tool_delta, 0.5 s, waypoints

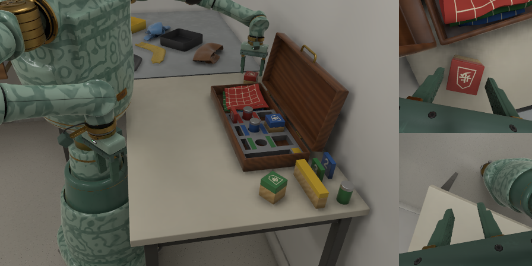R -217 592 697, 0 100 1, -75 -1 66, 40. L 235 665 1460, -5 99 -13, -94 0 33, 70. Base. Camera 1537, 1 56 83, 100 -1 0

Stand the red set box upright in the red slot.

R500500500 L497499524500500500501 B500500500
